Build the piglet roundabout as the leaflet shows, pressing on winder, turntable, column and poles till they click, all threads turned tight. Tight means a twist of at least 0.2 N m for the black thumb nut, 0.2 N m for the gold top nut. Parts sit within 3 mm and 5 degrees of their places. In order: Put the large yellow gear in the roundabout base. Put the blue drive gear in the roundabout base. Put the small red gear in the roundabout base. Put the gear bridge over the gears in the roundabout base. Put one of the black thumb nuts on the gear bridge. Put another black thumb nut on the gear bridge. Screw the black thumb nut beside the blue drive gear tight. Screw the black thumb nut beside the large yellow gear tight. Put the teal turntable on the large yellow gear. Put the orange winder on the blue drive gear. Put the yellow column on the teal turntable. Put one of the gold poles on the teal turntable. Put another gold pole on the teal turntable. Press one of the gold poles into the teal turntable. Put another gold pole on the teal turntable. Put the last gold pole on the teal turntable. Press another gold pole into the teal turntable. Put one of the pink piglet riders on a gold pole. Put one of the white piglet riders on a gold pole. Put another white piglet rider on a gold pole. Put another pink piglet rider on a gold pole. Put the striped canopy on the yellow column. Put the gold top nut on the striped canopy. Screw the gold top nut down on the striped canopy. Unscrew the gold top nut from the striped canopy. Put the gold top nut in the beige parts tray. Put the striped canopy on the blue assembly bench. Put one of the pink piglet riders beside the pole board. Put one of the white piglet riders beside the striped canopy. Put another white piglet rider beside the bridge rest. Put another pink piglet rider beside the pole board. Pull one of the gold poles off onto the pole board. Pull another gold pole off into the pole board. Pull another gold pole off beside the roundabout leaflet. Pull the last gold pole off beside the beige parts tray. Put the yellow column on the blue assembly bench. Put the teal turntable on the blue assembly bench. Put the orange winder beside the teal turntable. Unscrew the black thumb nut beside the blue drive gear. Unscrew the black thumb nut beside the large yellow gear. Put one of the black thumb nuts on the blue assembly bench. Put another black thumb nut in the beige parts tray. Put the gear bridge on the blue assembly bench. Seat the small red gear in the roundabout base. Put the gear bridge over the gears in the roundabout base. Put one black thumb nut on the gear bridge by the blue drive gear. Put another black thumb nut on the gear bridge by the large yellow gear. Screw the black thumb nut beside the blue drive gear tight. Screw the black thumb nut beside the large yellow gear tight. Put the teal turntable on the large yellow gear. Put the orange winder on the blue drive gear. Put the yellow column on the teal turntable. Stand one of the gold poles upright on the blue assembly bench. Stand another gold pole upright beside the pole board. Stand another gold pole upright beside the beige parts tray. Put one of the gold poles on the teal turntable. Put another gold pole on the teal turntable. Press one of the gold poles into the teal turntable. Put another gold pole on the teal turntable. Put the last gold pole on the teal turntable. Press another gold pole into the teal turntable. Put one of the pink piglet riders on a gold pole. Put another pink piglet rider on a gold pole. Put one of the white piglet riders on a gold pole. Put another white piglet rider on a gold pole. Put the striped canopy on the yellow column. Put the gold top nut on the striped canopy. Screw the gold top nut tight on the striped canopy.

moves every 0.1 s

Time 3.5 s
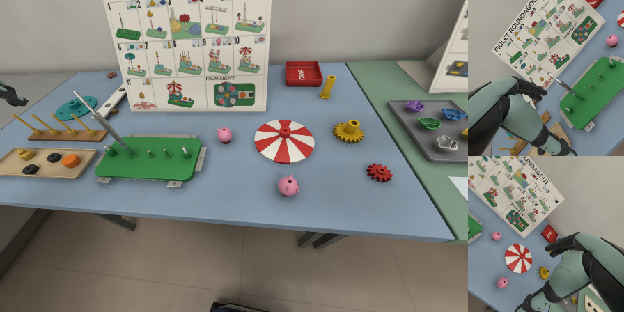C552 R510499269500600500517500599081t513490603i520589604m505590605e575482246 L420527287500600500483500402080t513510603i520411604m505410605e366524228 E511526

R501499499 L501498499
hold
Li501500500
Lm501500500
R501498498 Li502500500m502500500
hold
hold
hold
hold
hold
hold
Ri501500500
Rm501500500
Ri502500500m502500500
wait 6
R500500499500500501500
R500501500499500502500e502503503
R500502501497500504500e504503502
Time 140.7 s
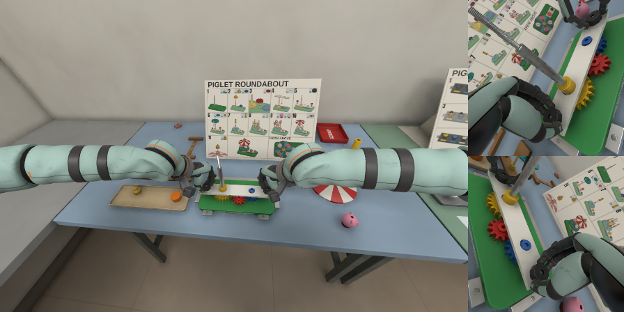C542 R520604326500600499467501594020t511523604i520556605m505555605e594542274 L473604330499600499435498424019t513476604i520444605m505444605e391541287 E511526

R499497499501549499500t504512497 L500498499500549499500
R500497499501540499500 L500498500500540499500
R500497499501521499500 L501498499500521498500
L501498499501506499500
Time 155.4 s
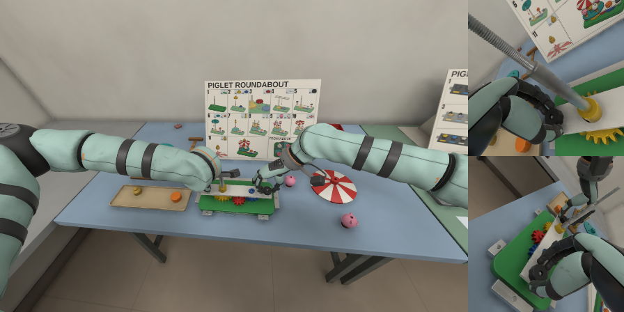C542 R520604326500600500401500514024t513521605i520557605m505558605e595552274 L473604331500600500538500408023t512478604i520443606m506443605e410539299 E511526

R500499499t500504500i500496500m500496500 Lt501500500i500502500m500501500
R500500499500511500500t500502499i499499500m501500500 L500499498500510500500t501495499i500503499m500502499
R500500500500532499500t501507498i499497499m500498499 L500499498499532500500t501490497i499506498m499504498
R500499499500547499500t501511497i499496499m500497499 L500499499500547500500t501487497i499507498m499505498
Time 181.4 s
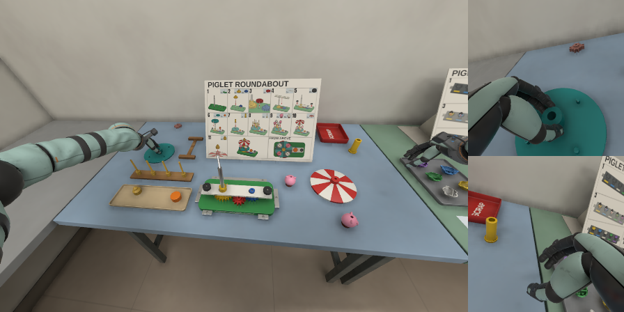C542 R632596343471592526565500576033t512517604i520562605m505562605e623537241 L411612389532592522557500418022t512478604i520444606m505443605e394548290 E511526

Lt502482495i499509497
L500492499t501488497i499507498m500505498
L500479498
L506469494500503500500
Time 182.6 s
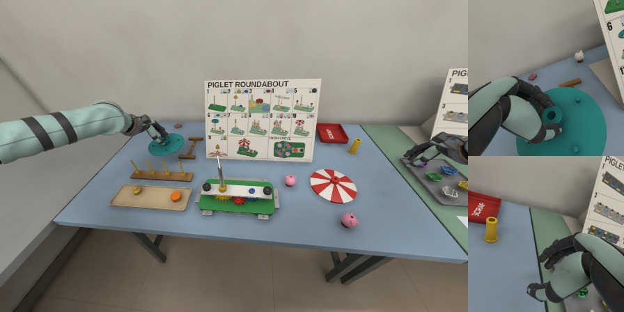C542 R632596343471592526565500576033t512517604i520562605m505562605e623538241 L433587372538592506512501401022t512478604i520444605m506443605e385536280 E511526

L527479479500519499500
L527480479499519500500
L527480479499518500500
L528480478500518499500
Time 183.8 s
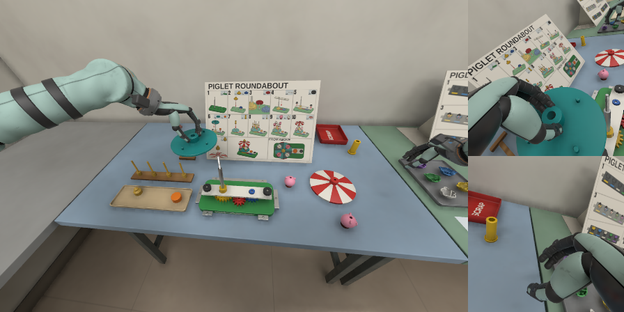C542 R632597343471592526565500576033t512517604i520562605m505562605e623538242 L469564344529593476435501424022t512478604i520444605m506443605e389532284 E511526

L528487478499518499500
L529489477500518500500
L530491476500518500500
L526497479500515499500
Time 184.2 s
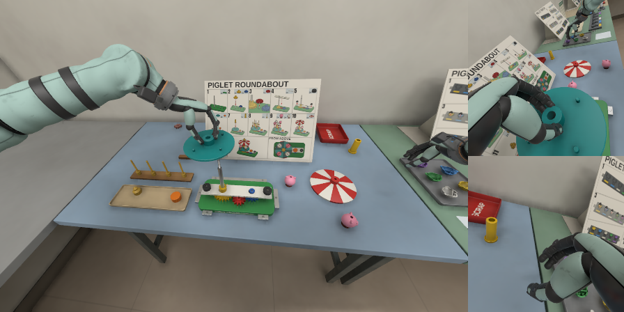C542 R631596343471592526565500576033t512517604i520562605m505562605e623538241 L482560333522592469417501444022t512478604i520444605m506443605e395531288 E511526

L518505485500510499500
L509507492500506500500
L503503496t503484496m499508497
L500499498
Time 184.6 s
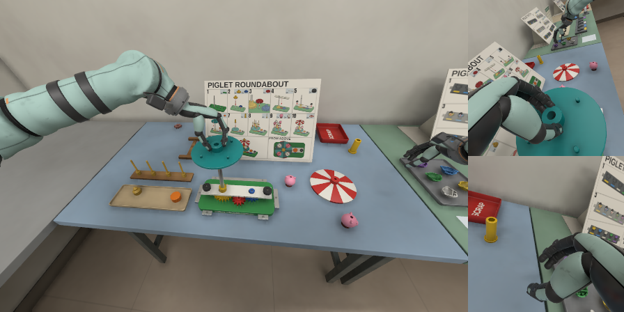C542 R631596343471592525565500576033t512517604i520562605m505562605e623538241 L485563330519592467413501451022t513478604i520444605m505443605e398533291 E511526

hold
hold
hold
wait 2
L498498499
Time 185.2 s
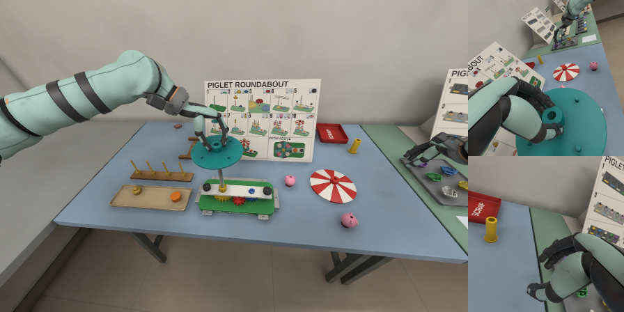C542 R632596343471592526565500576033t512517604i520562605m505562605e623538241 L485563330519592467413501451022t513478605i520444605m505444605e398533291 E511526

hold
L499499499t501483495i499509498m500506498
hold
L500499499
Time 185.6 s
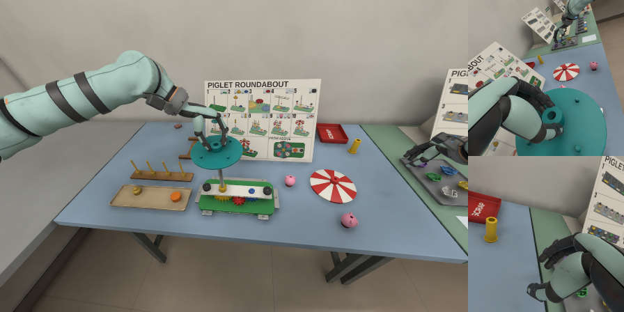C542 R632596343471592526565500576033t512517604i520562605m505562605e623538241 L485563330519592467413501451022t513478605i520443606m505444605e397533291 E511526

L500503498500503500500
L500508497501505499500
L500512498501504499500
L500516499
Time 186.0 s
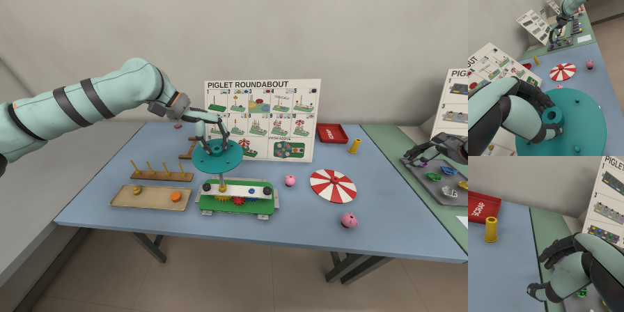C542 R632596343471592526565500576033t512517604i520562605m505562605e623538241 L485567330518593467411502455022t513478605i520443606m505444605e397535291 E511526

L499521499
L499523499e501507502
L499515499e500505501
hold
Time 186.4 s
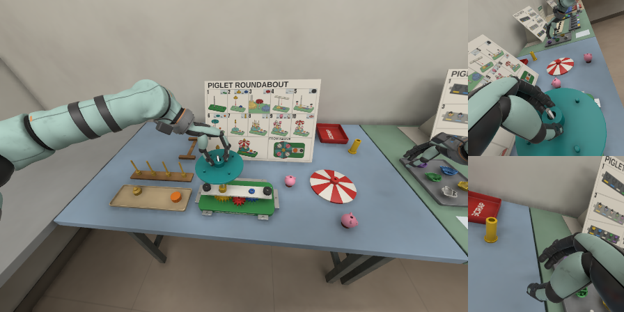C542 R632596343471592526565500576033t512517604i520562605m505562605e623538241 L485576330518592467410502456022t513478605i520443606m505443605e397538292 E511526

hold
hold
L499500499500499500500
L499502499500498500500
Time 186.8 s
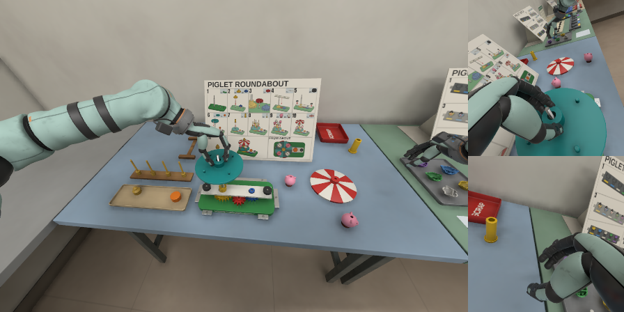C542 R631596343471592526565500576033t512517604i520562605m505562605e623537241 L485576330519592467411502455022t513478605i520443606m505443605e397538291 E511526

L499503499
L499503498
L499503498
L499503499
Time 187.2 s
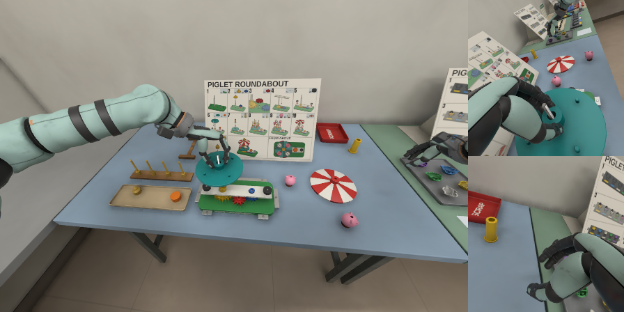C542 R631596343471592526565500576033t512517604i520562605m505562605e623537241 L485578330519592467411502454022t513478605i520443606m505443605e396539291 E511526

hold
hold
hold
L500510499
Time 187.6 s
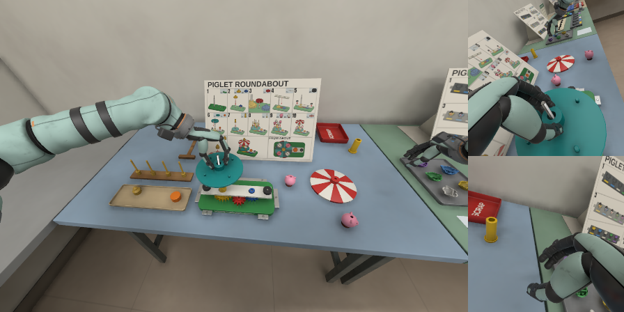C542 R631596343471592526565500576033t512517604i520562605m505562605e623537241 L485579330519592467411502454022t513478605i520443606m505443605e396539291 E511526

L500521499
L499526499
L499527499
L499525499
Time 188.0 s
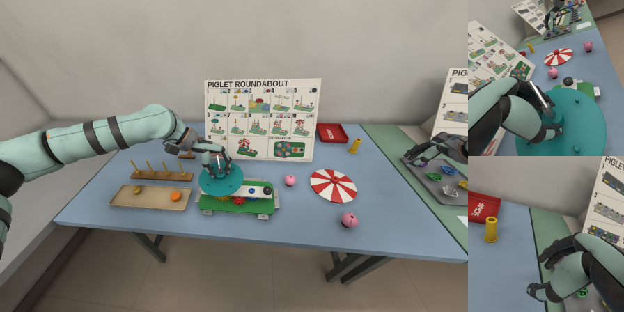C542 R631596343471592525565500576033t512517604i520562605m505562605e623537241 L485590330519592467411502454022t513478604i520443606m505443605e396545292 E511526

L499522499
L499516499
L500508499
L500502499
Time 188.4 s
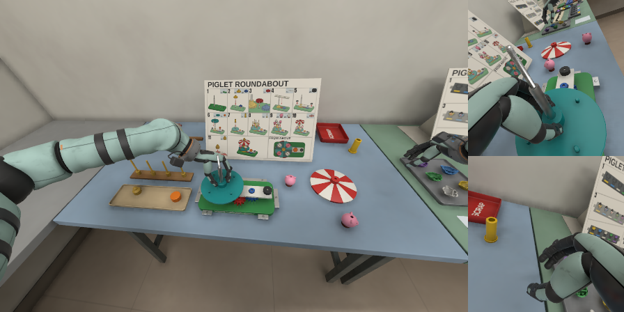C542 R631596342471592526565500576033t512517604i520562605m505562605e623537241 L485598330519592467411502454022t513478604i520443606m505443605e396549292 E511526

hold
L499499499
Lt501484495i499509497m500507497
Lt501481494i499511497m500509497
Lt501477492i499513496m500511496
L499500499t502476492
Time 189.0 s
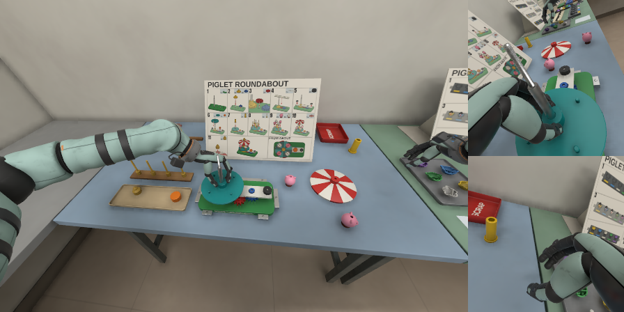C542 R631596343471592526565500576033t512517604i520562605m505562605e623537241 L485598330519592467411502454021t512478604i521444606m505443605e396549292 E511526

L499503499m499511495
L499506499
L499508499
L499510499500500501500
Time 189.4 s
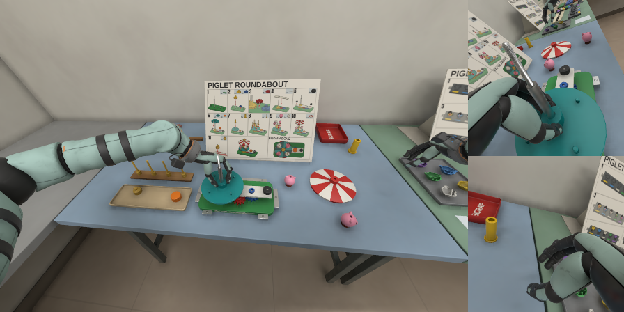C542 R632596343471592526565500576033t512517604i520562605m505562605e623538242 L485599331519593468411503454021t512478604i521444605m505443604e396550293 E511526

L499510499
hold
L499506499
L499502499
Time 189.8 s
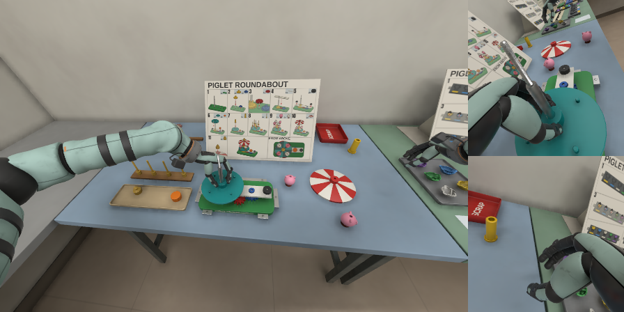C542 R632596343471592526565500576033t512517604i520562605m505562605e623538242 L485599331519593468411502454021t512478604i521444605m505443604e397550293 E511526

L499499499
L499496498
L499495498
L500495498
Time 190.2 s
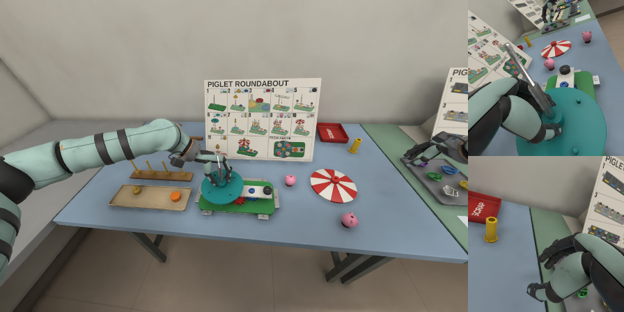C542 R631596342471592525565500576033t512517604i520562605m505562605e623537241 L485598330518593467411501454021t512477604i521444605m504444604e396549292 E511526

hold
hold
L499499499
L499501499
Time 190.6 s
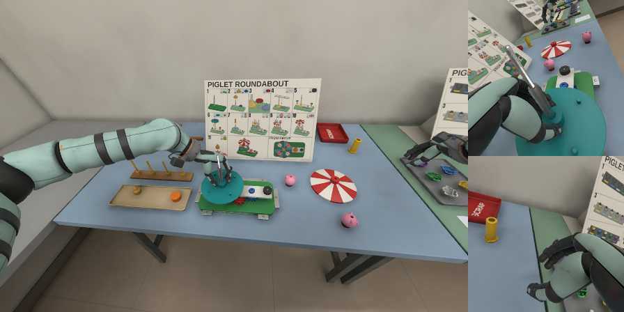C542 R631596342471592526565500576033t512517604i520562605m505562605e623537241 L485598330518593467411501454021t511477604i521444605m504444604e396549292 E511526

L500501499t504476491i497513496m501510496
L500501499
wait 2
Lt502482494i498511497m500508497
Lt501494499i499504499m500503499
Lt500501500i500499500m500499500
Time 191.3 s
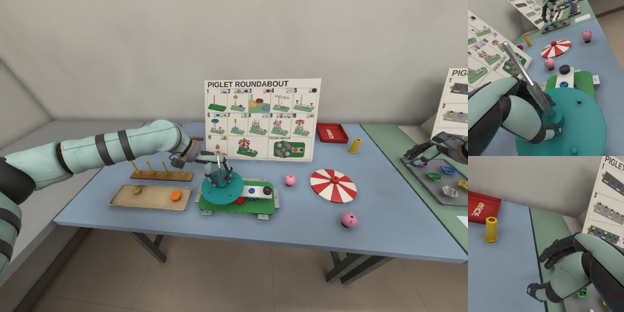C542 R631596343471592526565500576033t512517604i520562605m505562605e623537241 L485598330518593467411501454023t512478604i521443606m505443605e396549292 E511526

Lt500501500i500499500
L499499499t500501500i500498500m500498500
Lt500502500i500498500m500497500
Lt500506500i500494500m500494500
Lt501510500i499491500m500488501
Lt501508500m500487500
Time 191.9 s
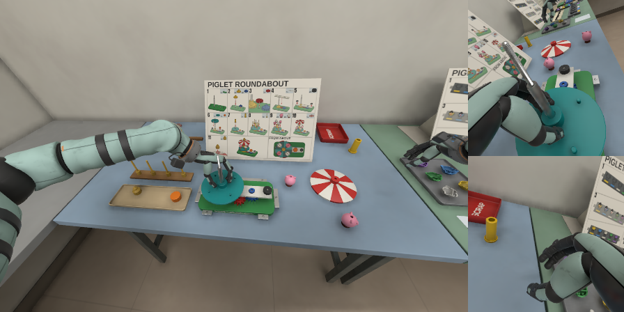C542 R631596343471592526565500576033t512517604i520562605m505562605e623537241 L485598330518593467411501454035t512484604i521436606m505437605e396549292 E511526

Li499496499m501489500
Lm501492500
Lm501499500
L500498499m500503500
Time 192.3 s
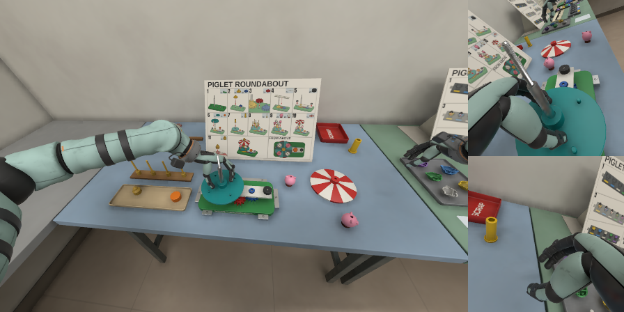C542 R631596343471592526565500576033t512517604i520562605m505562605e623537241 L485598330518593467411501454047t512489604i520433605m506426605e396549292 E511526

Lm500505500
L499496499m500505500
L497485503e502492501
L493475507501499500500m500502500
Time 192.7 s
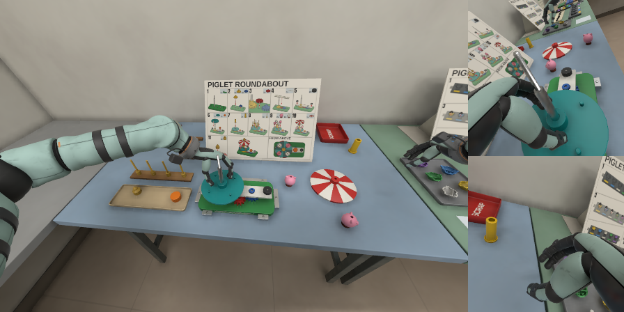C542 R631596343471592526565500576033t512517604i520562605m505562605e623538241 L484594331519593468411501454044t512489604i520433605m506432605e396548292 E511526

L483473507503497502500
L474478505504494504500
L466493499507491506500
L461508493509489508500
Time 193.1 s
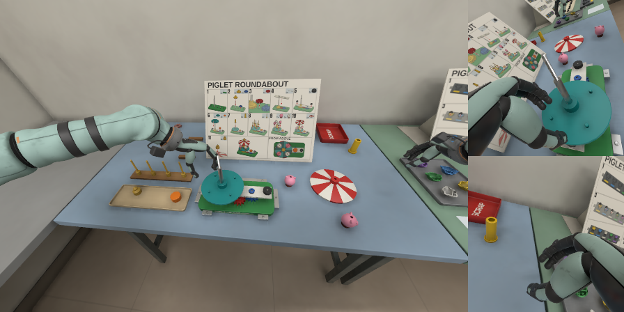C542 R631596343471592526565500576033t512517604i520562605m505562605e623538241 L472589333515596478417500444044t512489604i520432605m506432605e390541286 E511526

L459514491509487509500
L459515490509487509500
L459515490510488509500
L461516491509488508500
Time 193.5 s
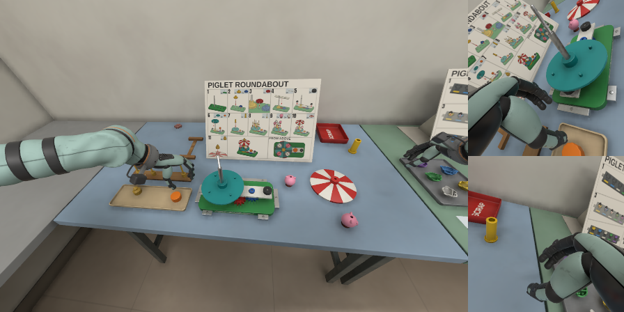C542 R632596343471592526565500576033t512517604i520562605m505562605e623538241 L454597330505600494430499429044t512489604i520432605m506432605e379537273 E511526

L471517493507491506500
L482517495504495505500
L491510497502497503500
L497502499
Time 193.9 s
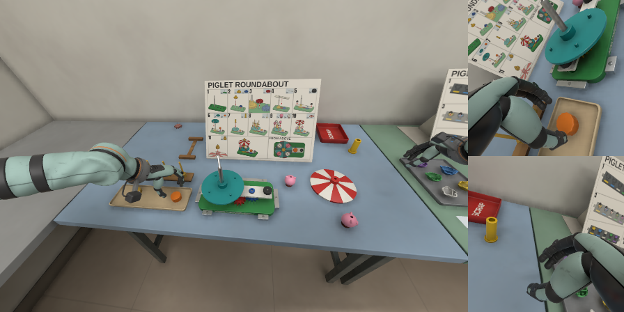C542 R632596343471592525565500576033t512517604i520562605m505562605e623538241 L447603328500600500436500424044t512489604i520432605m506432605e376536267 E511526

hold
hold
L500506500
L500513500
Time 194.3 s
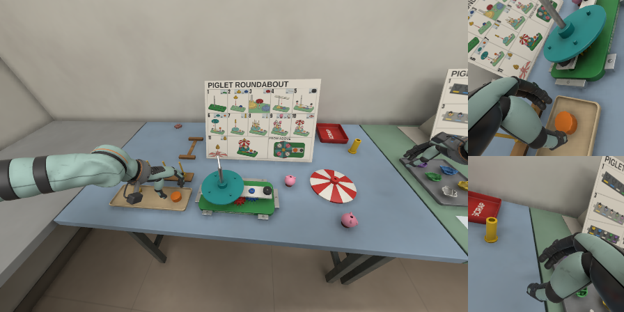C542 R632596343471592526565500576033t512517604i520562605m505562605e623538241 L446605329500600500436500424044t512489604i520432605m506432605e376537268 E511526

L500516500
L500516499
L500513499
L500509499
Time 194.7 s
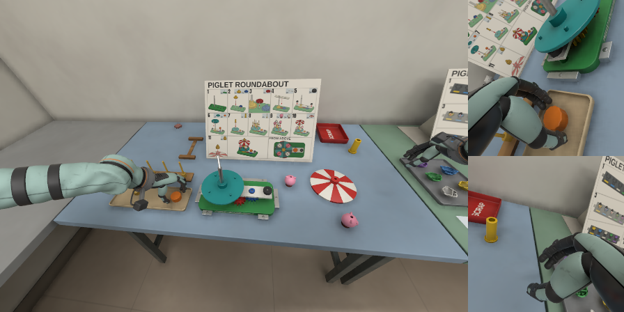C542 R632596343471592526565500576033t512517604i520562605m505562605e623538241 L447612329500600500435500424044t512489604i520432605m506432605e376540269 E511526

L500504499
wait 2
Lt500497500i500503500m500502500
Lt500495500i500505500m500505500
hold
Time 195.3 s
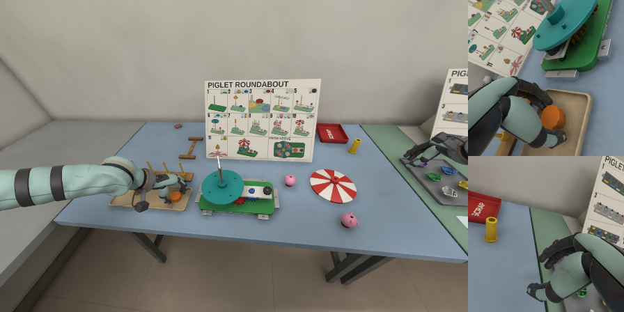C542 R632596343471592526565500576033t512517604i520562605m505562605e623538241 L447613329500600500435500424038t512486604i520436605m506435605e376540270 E511526

Lt500496500i500505500m500504500
Lt500496500i500504500m500504500
Lt500496500i500504500m500504500
Lt500496500i500504500m500504500
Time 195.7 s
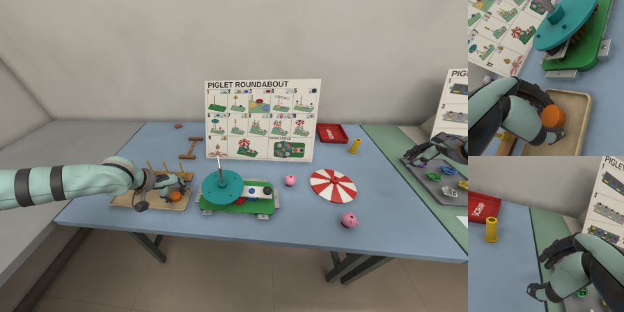C542 R632596343471592526565500576033t512517604i520562605m505562605e623538241 L447613329500600500435500424030t513482605i520440605m506440605e376540270 E511526

Lt500501500i500502500m500504500
Lt500498500i499500500m499500500
Lt501492498i499502499m500502499
Lt501486497i499504499m500503499
Lt501486497i499506499m500505498
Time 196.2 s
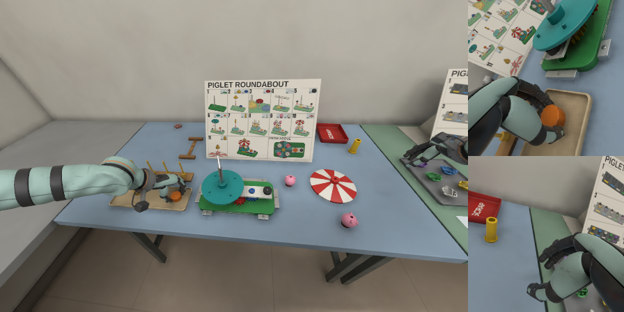C542 R632596343471592526565500576033t512517604i520562605m505562605e623538241 L447613329499600500435500424028t513481604i520440605m505440605e376540270 E511526

L500497498i499507499m500506498
L500485498m500507498
L502472498
L512466491500499499500
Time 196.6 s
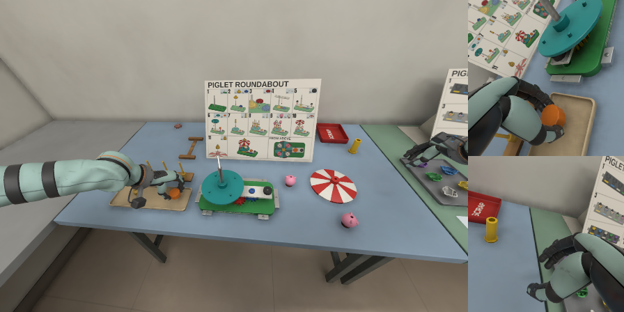C542 R632596343471592526565500576033t512517604i520562605m505562605e623538241 L447607328499600500435500424027t513480604i520441605m506441605e376538268 E511526

L523466483500498499500
L533474476499497500500e509494512
L540482471499496500500e514498521
L542484470500496500500
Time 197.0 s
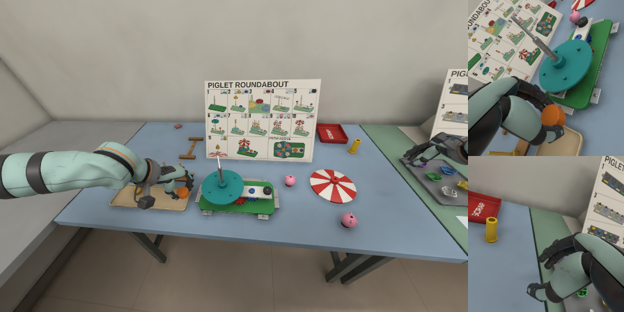C542 R632596343471592526565500576033t512517604i520562605m505562605e623538241 L460596319500600500439500421027t513480604i520441605m506441605e379535272 E511526

L542485470500496500500
L543485470500495500500
L544486474500495500500
L547491486500495500500
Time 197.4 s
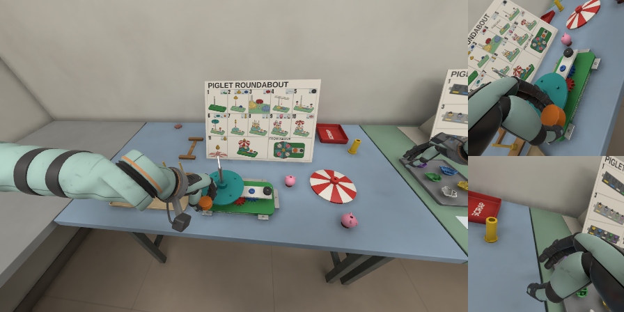C542 R632596343471592526565500576033t512517604i520562605m505562605e623538241 L479590307499600500445500417027t513480604i520441605m506441605e392536287 E511526

L549497500500494499500e556500538
L544505517500494499500
L536511531500495500500
L530514539500495499500
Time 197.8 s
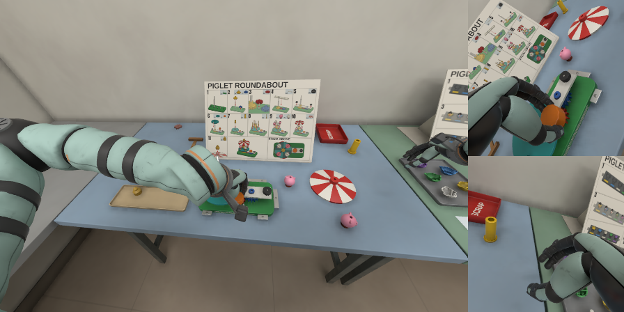C542 R631597343471592526565500576033t512517604i520562605m505562605e623538241 L499592313499600499452499412027t513480604i520441605m506441605e414538301 E511526

L525515540500496499500
L517518531501497499500
L510518520501498499500
L504511510
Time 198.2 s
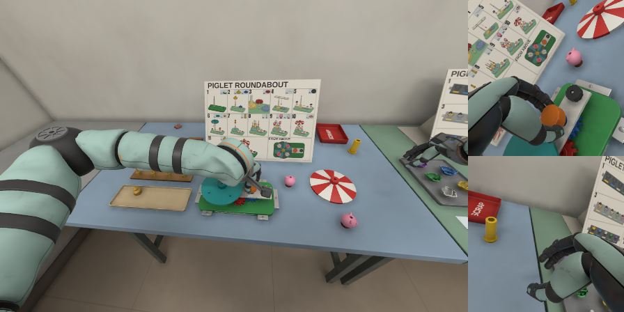C542 R631597343471592526565500576033t512517604i520562605m505562605e623538241 L508600326499600499456499410027t513480604i520441605m506441605e424545304 E511526

hold
hold
hold
L498499500501499500500
